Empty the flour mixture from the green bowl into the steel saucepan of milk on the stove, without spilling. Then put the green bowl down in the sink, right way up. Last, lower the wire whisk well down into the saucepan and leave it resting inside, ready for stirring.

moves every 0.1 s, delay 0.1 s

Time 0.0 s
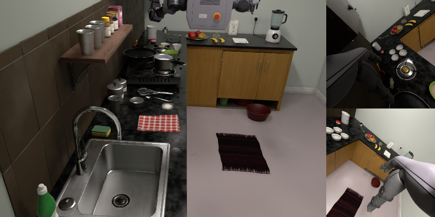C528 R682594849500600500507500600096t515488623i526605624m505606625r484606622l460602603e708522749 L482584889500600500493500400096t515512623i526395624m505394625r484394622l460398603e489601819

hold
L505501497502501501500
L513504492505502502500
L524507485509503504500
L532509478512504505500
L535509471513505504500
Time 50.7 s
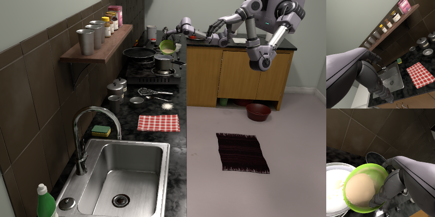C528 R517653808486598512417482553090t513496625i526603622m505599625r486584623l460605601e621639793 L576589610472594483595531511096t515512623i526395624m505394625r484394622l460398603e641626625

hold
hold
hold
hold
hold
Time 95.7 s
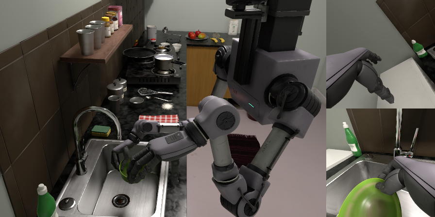C528 R459718500505573432401498490000t515539624i521550625m505549623r489546622l472548610e561680548 L501619381472594481594530515096t515512623i526395624m505394625r484394622l460398603e564656399

R503545494501500500500
R503543494
R503540494
R503536494
R503531495
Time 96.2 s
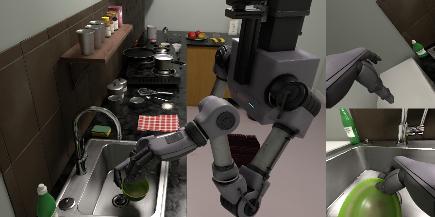C528 R461743496505574433401498490000t515539624i521550625m505549623r489546622l472548610e557679543 L501619381472594481594531515096t515512623i526395624m505394625r484394622l460398603e564656399

R501523497t504533483m500491495r500496498
R501518498
R501514498
R501512498
R501510498
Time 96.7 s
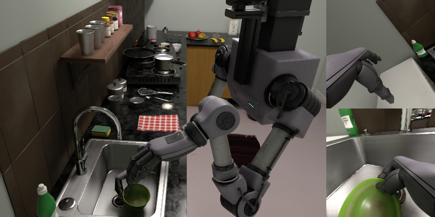C528 R462753494505574433401498490000t515539624i521550625m505549623r489546622l472548610e553678541 L501619381472594481594531515096t515512623i526395624m505394625r484394622l460398603e564656399

R500506499
R500503500
hold
hold
R500501500t503522491i498480490m500494497r500498499
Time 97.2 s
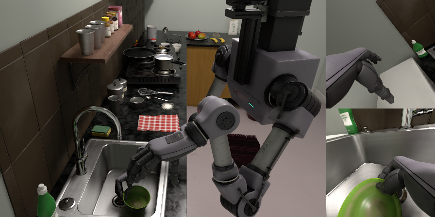C528 R462754494505574433401498490000t515539624i521550626m505549623r489546622l472548610e552677541 L501619381472594481594531515096t515512623i526395624m505394625r484394622l460398603e564656399

R500502500t501505498i500495498m500499499r500499500
Rt500499500i500501500m500501500r500501500
R500502500l500501500
Rm500501500r500501500l500502500
Rt500500499i500501500m500501500r500502500
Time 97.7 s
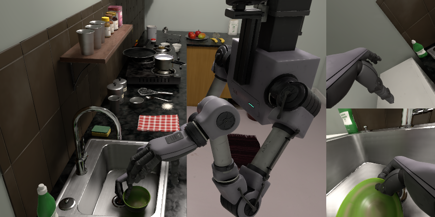C528 R462755494505574433401498490000t515536624i521553626m505551623r489547622l472549610e551677541 L501619381472594481594531515096t515512623i526395624m505394625r484394622l460398603e564656399

Rt500497500i500503500m500504500r500504500l499504500
R500499500t500493500i501510499m500508501r499510500l498508500
R499497500t500490501i501514500m500512502r499515500l496518501
R497494500t500489501i501513500m500513502r498518501l496518500
R496490500t500490500i501511500m500513501r499510500l498511500
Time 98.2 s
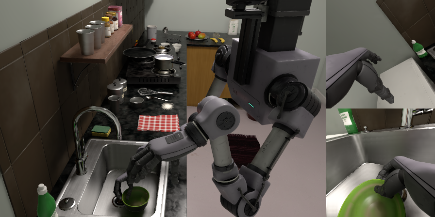C528 R461754494505574433401498490023t515526624i522566626m505563625r488563622l468566610e551677541 L501619381472594481594531515096t515512623i526395624m505394625r484394622l460398603e564656399

R495485500t500490500i501510500m500512500r499513500l498510499
R496480501t500494500l498508499
R497474503t500497500
R498467505m500502500
R499461507
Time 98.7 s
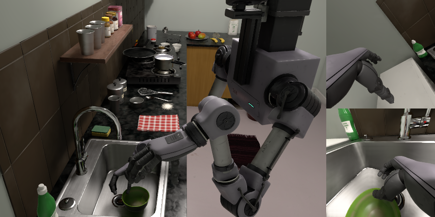C528 R459742495505574433401498490043t515518624i523576626m505575625r487576622l466577609e556679542 L501619381472594481594531515096t515512623i526395624m505394625r484394622l460398603e564656399

R500454509
R501451510
R500450510
R498449509
R496450508
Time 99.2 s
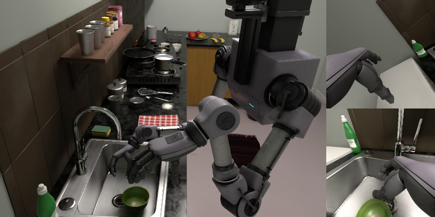C528 R459716500505574433400498491043t515518624i523576626m505576625r487576622l466577609e562680547 L501619381472594481594530515096t515512623i526395624m505394625r484394622l460398603e564656399

R496454507
R497462505
R498472503
R499486502
hold
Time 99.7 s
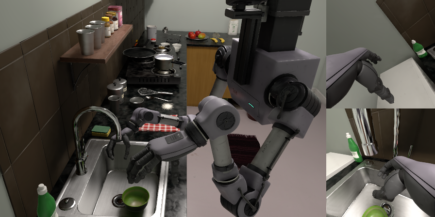C528 R458699503505574433400498490043t515518624i523576626m505576625r487576622l466577609e559680550 L501619381472594481594531515096t515512623i526395624m505394625r484394622l460398603e564656399

hold
hold
B499498498
B498491492
B497481484
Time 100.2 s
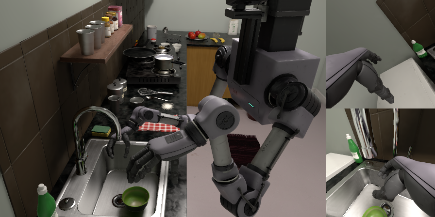C528 R458699504504574433400498491043t515518624i523576626m505576625r487576622l466577609e559680552 L500619383472594481594530515096t515512623i526395624m505394625r484394622l460398603e563656400

B495470476
B492461468
B490453461
B488445454
B487440450
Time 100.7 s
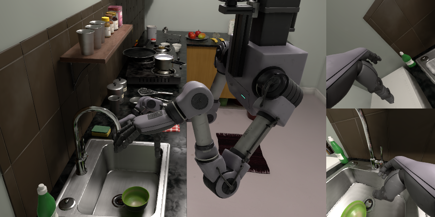C528 R458699544496574433400498503043t515518624i523576626m505576625r487576622l466577609e565680578 L485619418470594485595530503096t515512623i526395624m505394625r484394622l460398603e550656428

B485435446
R501500501 B485434444
B485433443
B485433443
B484433443
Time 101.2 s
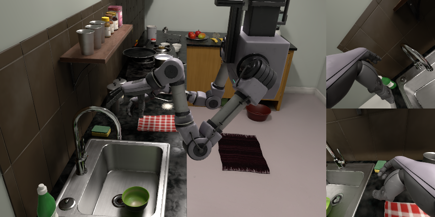C528 R470699609482574435403498524043t515518624i523576626m505576625r487576622l466577609e582680621 L471619480468594491594530483096t515512623i526395624m505394625r484394622l460398603e537656476

B485437447
B487442452
B489448457
B491455462
B493464469
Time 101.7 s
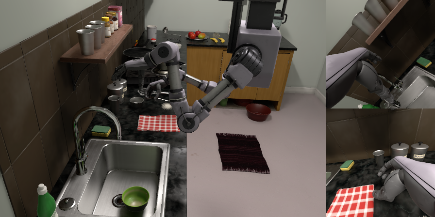C528 R491698661471574439408498540043t515518624i523576626m505576625r487576622l466577609e603680653 L470619534467594497590530468096t515512623i526395624m505394625r484394622l460398603e533656519

B495474477
B496483486
B498493494
hold
hold
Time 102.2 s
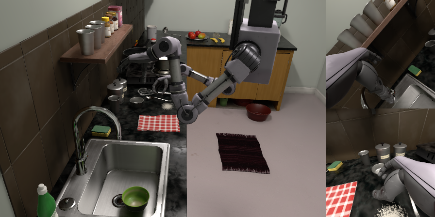C528 R499699674468574440410498544043t515518624i523576626m505576625r487576622l466577609e610680661 L471619548467594499588530463096t515512623i526395624m505394625r484394622l460398603e534656530

hold
hold
hold
hold
hold
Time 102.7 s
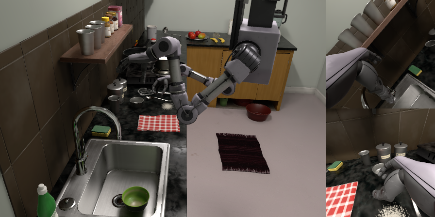C528 R498699674469574440410498544043t515518624i523576626m505576625r487576622l466577609e610680660 L471619548467594499588531463096t515512623i526395624m505394625r484394622l460398603e534656529

Rt500497501i500504501m500502501r500499499
Rt500488502i501514502m500509502r501486494l501493500
Rt500478500i502522500m500520501r502469477l505477492
Rt500475498i502521498m500525499r502467458l507462472
Rt500482497i502515497m500521498r501481455l505470456
